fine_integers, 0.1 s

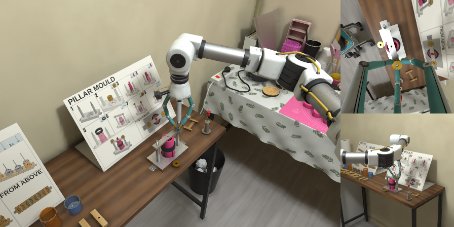R 568 -427 129, 0 0 -100, 45 -89 0, 24, tips 0 -18 198, 16 8 199, -16 10 199. Base. Camera 279 223 798, 34 -68 -65, -90 -45 0
56790,-42672,12877,30558,7241,54,2366,0,-1829,19838,1559,838,19900,-1573,1010,19875,0,0,0

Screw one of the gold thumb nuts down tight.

56716,-42655,12926,31382,-2563,-2,898,0,-440,19391,-441,-62,19200,250,-120,19119,2,6,1
